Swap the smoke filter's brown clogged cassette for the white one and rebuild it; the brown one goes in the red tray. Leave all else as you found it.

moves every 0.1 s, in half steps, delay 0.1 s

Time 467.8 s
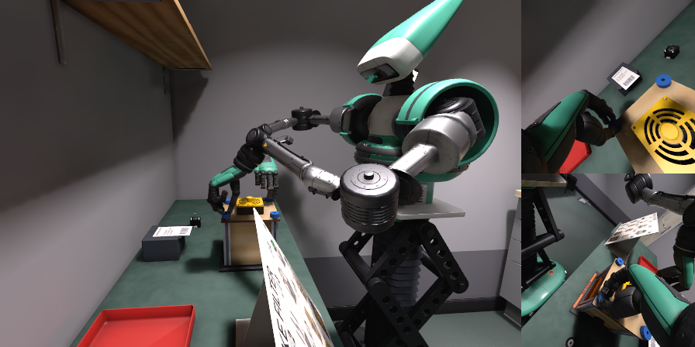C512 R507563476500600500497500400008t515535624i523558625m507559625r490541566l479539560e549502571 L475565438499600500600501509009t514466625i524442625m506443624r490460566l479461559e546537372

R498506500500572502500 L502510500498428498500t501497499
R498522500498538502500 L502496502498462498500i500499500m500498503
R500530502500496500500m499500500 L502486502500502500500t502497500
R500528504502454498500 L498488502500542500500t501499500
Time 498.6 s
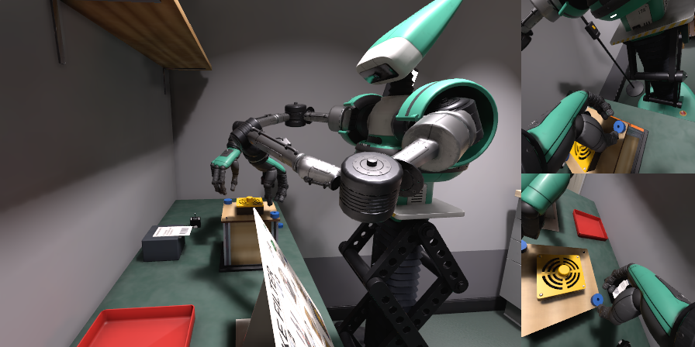C512 R472558473500600500439500421030t515524625i523569626m507569625r490540566l479539559e537500559 L511559441500600500441500419030t515476624i524431625m507431625r490460566l479461559e547529365

R500504498t500505499i500498499m500498499 L500506500t500496499i500502499m500502499
R500506498t500501500i500498500m500499500 L502506500t500499500i500501500m500502500
R500508498t499503500i500497500m500497500 L502510502t500497500i500503500m500503500
R498508500t500505499i500495500m499496500r500500499 L500510502t500497500i500503500
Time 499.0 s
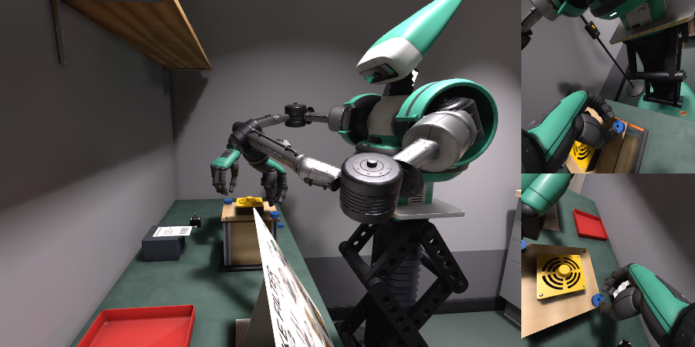C512 R472559473500600500439500421017t515531624i523563626m507564625r490540566l479539559e537500558 L511560441500600500441500419018t515470624i524436625m507437625r490460566l479461559e548530365

R498508500t500501500i500498500m500499500r500499500 L500512502t500496500i500504500
R500510498t500501500i500499500m500499500r500500501 L502512502t501495499m500503499
R500508498t500506499i500496499m500497499r500500499l500500499 L502510502t500499500m500501500
R500506498t500501500i500499500m500498500r500501500l500500501 L502508500t500498499i500502499m500502499
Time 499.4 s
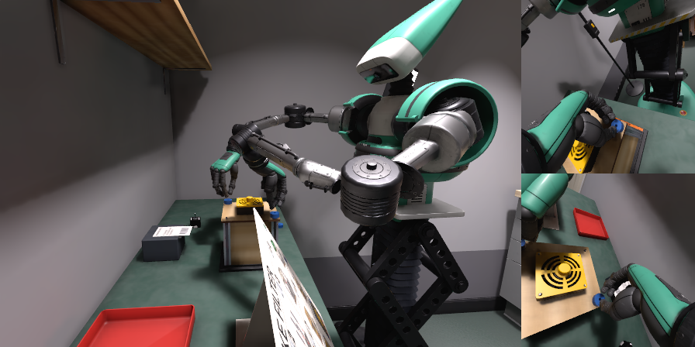C512 R471562472500600500439500421010t515534624i524559626m506560625r490540566l479539559e536501558 L511563442500600500441500419008t515464624i524441625m507442625r490460566l479461559e548531365

R500506500t500503499i500498499m500498499l501500500 L500506500t500501501i500501500m500499501
R500506500t500498501i500501501m500500501r500500501l500500501 L500506500500500502500m500499500
R500510500e498496498 L500510502
R500516500 L500516500
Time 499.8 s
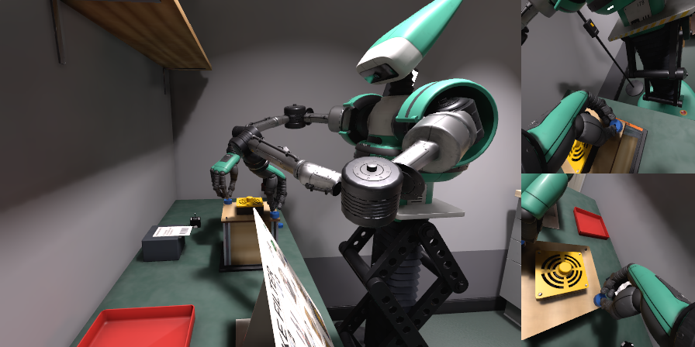C512 R471563472500600500439500421007t515536624i524558626m506558625r490540566l479539560e536501558 L511565442499600500441500419008t515465625i524442625m507442625r490460566l479461559e548532365

R500518500t500499500 L500518500
R500518500i500500499 L500518500
R500520500 L500518500
R500520502502500498500
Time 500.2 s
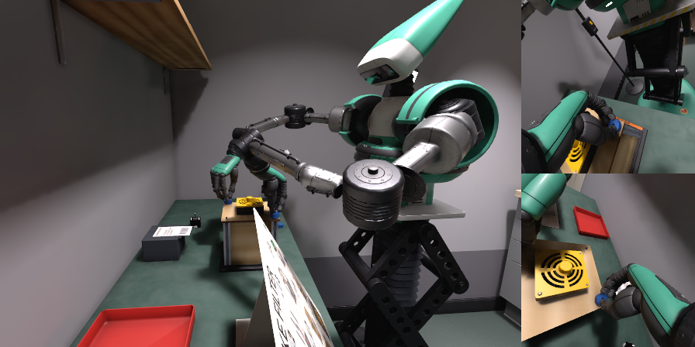C512 R471564472499600500439499421008t514535624i523558625m506558625r490540566l478539560e536501557 L511566442498600500441499419008t515465625i524442625m507442625r490460566l479461559e548533365

hold
Lt501499500
L498516500
L498502500
R500518502500494498500 L498488500500506496500t501500500e496488504
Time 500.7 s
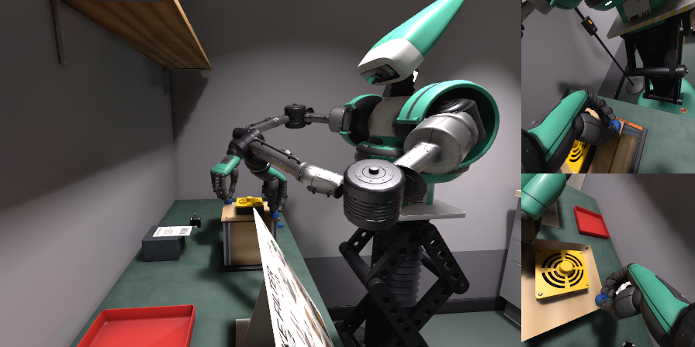C512 R471564472499600500439500421008t514535624i524558625m506558625r490540566l478539560e536501557 L511566442498600499441499419008t514465624i524442625m507442625r490460566l479461559e548533365

R500518502500468498500t502501501m500501501 L498486500500532496500
R500518502500440498500e489544487 L496490500500560498500
R500516502498420498500m500502501e486572477 L498500502500580500500e461480555
R500518502498402496500e476570456 L498500502500596500500e453446556
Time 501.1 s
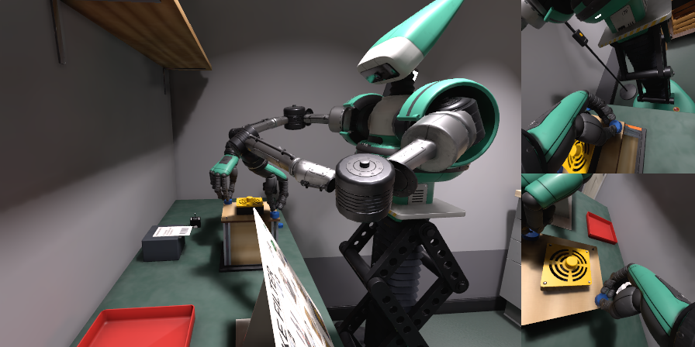C512 R471564472499600501463501407006t517537625i524558625m506557625r490540566l478539560e534508555 L512564442500600500420500440008t515465624i524442625m507442625r490460566l479461559e543530372

R498518502498390496500t497498500e464546427 L496498502500608500500e451414558
R498516502496384498500e456526404 L496500500500612500500e455402560
R498512502496394498500t493495500m500503501 L496502498500602500500e469416554
R498496500498434498500t492494501 L496518498498564500500
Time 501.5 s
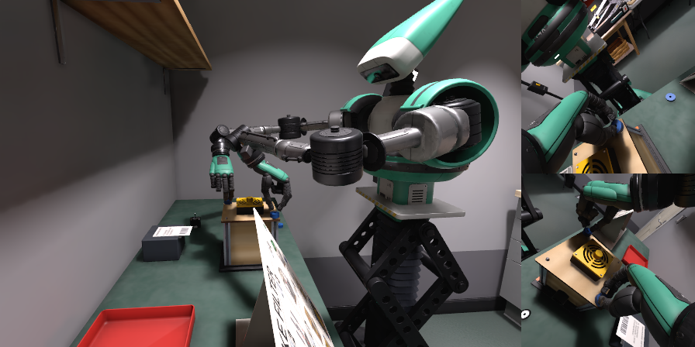C512 R471564472499600500538500408003t520539624i524558625m506557624r490540566l478539560e526513537 L512564442499600501401499512008t515465624i524442625m507442625r490460566l479461559e534512384

R498484500500484500500t492493501 L496526500498514500500
R498486500502546500500t496496501 L498520500500454500500
R500494502502590502500t501501500m500499500 L500514500500408500500e519516445
R500500502502610502500t502502500 L500514500500388500500m500499502e528514426
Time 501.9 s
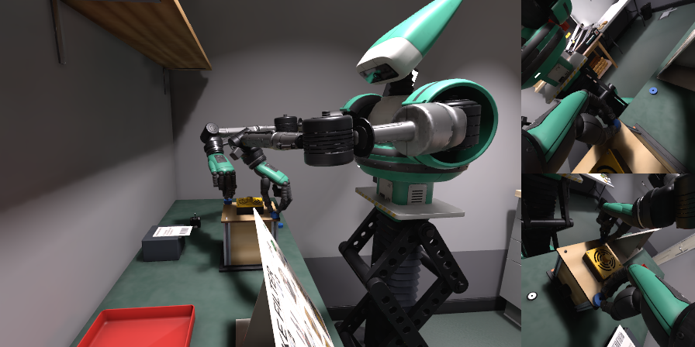C512 R471563472500600501525501403011t512533625i524558625m506560626r490540566l478539560e528513543 L511566442500600500400500499008t515465624i524443625m507443624r490460566l479461559e535513381

R498500500500610502500t503502500 L498514500500388500500t500499500i500499500e535514421
R498498498498602502500 L498514500500396500500e541514421
R498500498498592502500 L498514498502406500500m500498503e542510427
R498500500500586502500 L498514498502412498500i500498501m500497503e544506433
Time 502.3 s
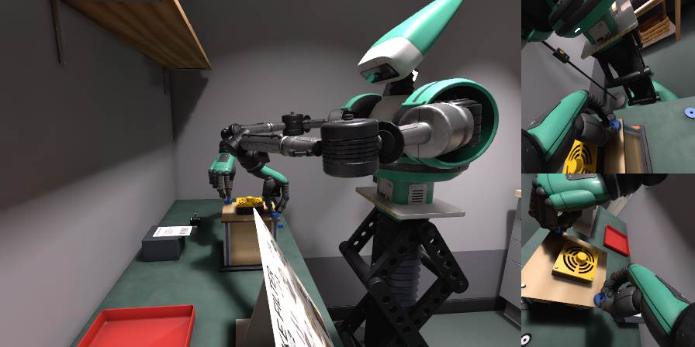C512 R471562472500600501461501408008t515535625i524558625m506559625r490540566l478539560e535507557 L511566442499600500421499438008t515466625i524443625m506443624r490460566l479461559e543514365

R498500500500586502500 L496514498500412498500
R498500498500586502500e500510500 L496514498500412498500
R496498500502592502500e491528487 L498514496500406500500t501498499m500496503
R496500500502600502500 L498514496500400498500m500495504
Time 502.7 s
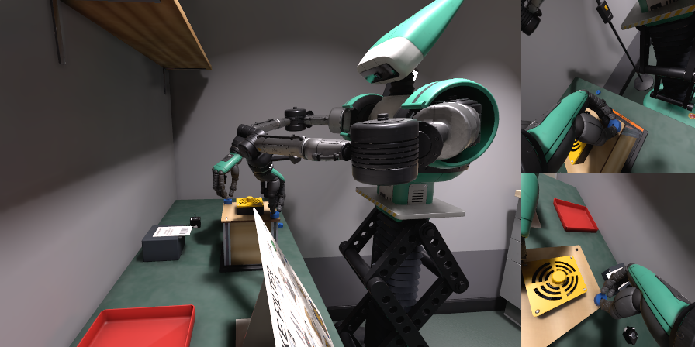C512 R472562472501600500415500447008t515535625i524558625m506559625r490540566l478539560e536508557 L511566442499600500472499404009t515466625i524441626m506443624r490460566l479461559e552512353

R496498500502602502500 L498514496500398498500t501497500
R496498498502596502500 L500514496502402498500t501497500i500501500
R496500498504588502500e463500435 L500514496502410498500m500494504e526512482
R498514500504560500500 L500502498502438498500t501497499i500501499m500494504e515528491
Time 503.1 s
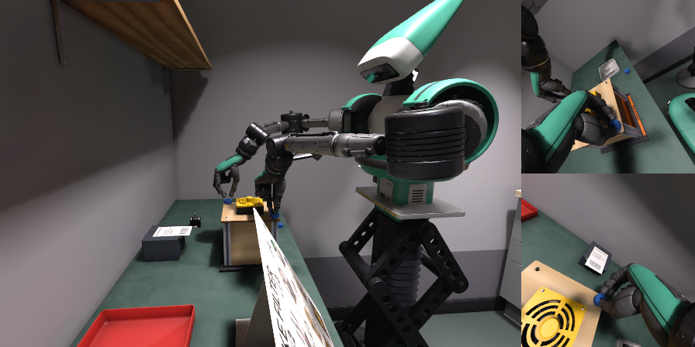C512 R471562472500600499401500514008t515535625i524558625m506559625r490540566l478539560e529509546 L511566442499600499540500408008t515465625i524441626m506443625r490460566l479461559e560510346

R498528500 L500488498500474498500m500494504
R498526502502476498500 L500486500500524498500m500494503
R502514502500434498500 L500490502500566498500t500501500m500498500
R502516504500408496500e536496567 L498496502500590498500m500503498
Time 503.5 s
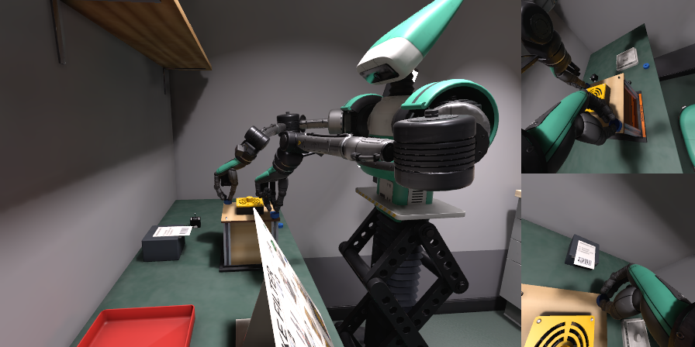C512 R471565472500600500402500518008t515535625i524558625m506558625r490540566l478539560e530510548 L512564441500600499544500410008t516463624i524442625m506437628r490460566l479461559e560512346

R499516506500396496500e537496561 L496498502500602500500m500504497
R499516506500392496500e532498549 L496500504502606500500t500501500
R497518506498400498500t498500500e523502534 L496500504502600498500
R497516506498406498500t497500500m501501501e513508517 L496500502500592498500
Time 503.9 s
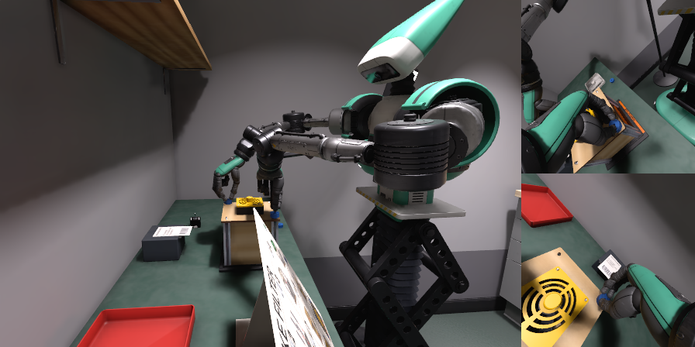C512 R472564472501600501414501448007t517535624i524558625m506557625r490540566l478539560e536508557 L512564442499600500474500403008t515464624i524442625m506441625r490460566l479461559e551515355

R497518506498410498500m501502501 L498500500498590500500
R496516506498410498500t496500500 L496500502500588500500
R496516504498408498500t495501499 L496500502500590498500e456494570
R496516504496400498500m500503501 L496502500498598500500
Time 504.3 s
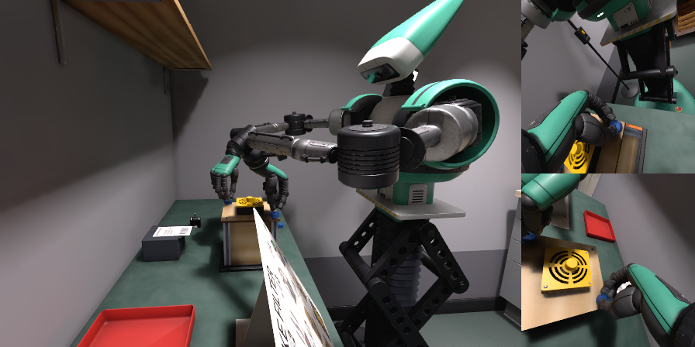C512 R472564472500600502462501408007t518535625i524558625m507557625r490540566l478539560e534512555 L512564442499600501421500438008t515465624i524442625m506441625r490460566l479461559e541516368

R494516503496392498500t494501500 L496500500498606500500e459476581
R494514501496386498500t494499500m500504502 L496502502498612500500e463448581
R496512500496390498500t497501500i500499500m500500501r500500499l501500499 L496502502498606502500e472428572
R496498498498428498500t498505498i499496499m499497499r500500497l501500497 L494514497498568502500e484448549
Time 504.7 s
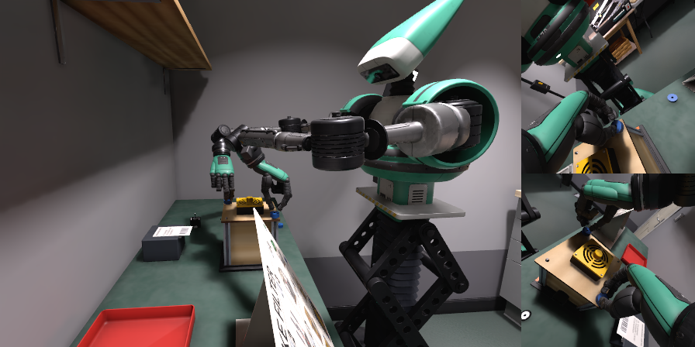C512 R472564473499600501536501407004t517538623i524558625m507558624r490540566l478539560e526515538 L512564442500600502401500510008t515465624i524442625m506441625r490460566l479461559e534506384

R496486496500478498500t499508497i499494498m499495498 L496526496498520500500
R498484498500540500500t500506498i499495498m500497499r500500497l501500497 L498522498498458500500
R500492500500588502500t499493503i501503501m501504502r500500502l500500502 L500516500498412502500i500498501e517516447
R500498502500610502500r500500502l500500502 L498516500500388500500t501493498i499501500m500502499r500500499l500499499e527522424
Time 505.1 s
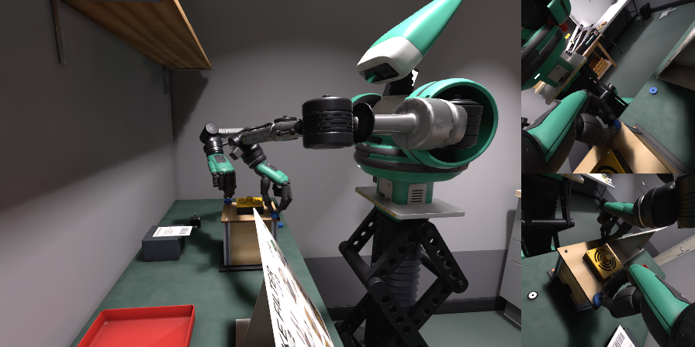C512 R471562472499600501536501407000t516543622i523554624m506554623r490540563l479539557e528514543 L511566442500600500400500510008t515465624i524443624m506442624r490460566l479461559e535505381

R498500500500614502500t499493502 L498516500500384500500t501492498m500502499r500500497l500499498
R498500498500606502500r500500501l500500501e538470568 L496514500500392500500t501490497m500503499l500500497
R498498498498596502500 L496514500502404500500t502490497i500501500r500500497l500500497
R498498500498590502500 L498514500502408500500t502489497i500502500r500500497
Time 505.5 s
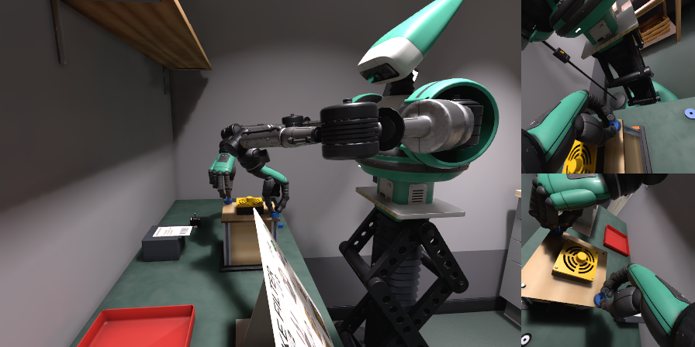C512 R471562472500600501461501408008t515536624i524558625m507558625r490540566l479539559e536509557 L511566442500600500422500438006t514465624i523444624m506444623r490460563l479461557e542507365

R498500500500588502500e507490511 L498514500500408500500t502488496m500502499l501499498e548494434
R498500500502590502500e498516498 L498514498500410500500m500501500r500500497l501499498e549486440
R496498500502592502500 L496514498500408502500t503490497i499501500l501499498e549482446
R496498500500592502500e480516470 L496514498500406500500t503492498i499500500m500499501r500499497l500500498e544478456
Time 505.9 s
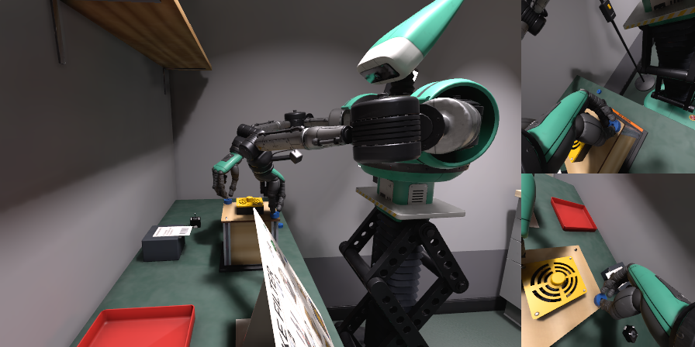C512 R472562472501600500414501449008t515535624i524558625m507558625r490540566l479539560e536510557 L511566442500600500475500403004t513464624i524444624m506446623r490460560l479460554e552504353

R496498500500590502500 L496516498500408500500t503493498m500498501l500500498
R496502500502586502500 L498516498500414500500t503495499i500499501l500499499
R496500500504580502500 L498516498500420500500m500498501r500499499
R496506500502566500500e473502445 L498508498500434500500r500499500e511502491
